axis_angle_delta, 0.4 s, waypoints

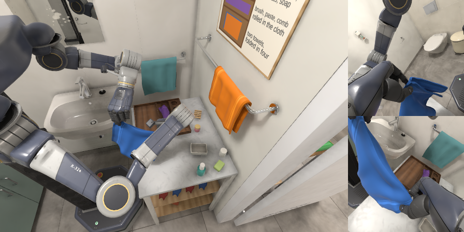R 463 -97 224, -21 -17 -96, -16 98 -14, 0, tips 15 33 125, 16 52 126, 6 45 63, -10 43 56, -22 41 51. L 316 -76 358, -7 -13 -99, 49 86 -15, 0, tips 19 -37 124, 16 -55 125, 7 -45 63, -10 -43 56, -22 -42 51. Base. Camera 429 -530 850, 15 66 -74, 97 -23 -1

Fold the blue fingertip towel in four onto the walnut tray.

right position: 0.9 -2.5 0.0; rotation: 0.54 -0.56 -0.63 3.7; thumb: 0.1 1.4 -0.4; index: 0.2 -1.3 -0.5; middle: 0.0 0.0 0.1; ring: 0.0 0.0 0.0; little: 0.0 0.0 0.1
left position: -1.4 -3.0 -3.2; rotation: -0.07 0.03 1.00 7.4; thumb: -0.3 -1.0 -0.3; index: 0.2 1.0 -0.4; middle: 0.0 0.0 0.1; ring: 0.0 0.0 0.0; little: 0.0 0.0 0.0
base: 0.0 0.0 0.0
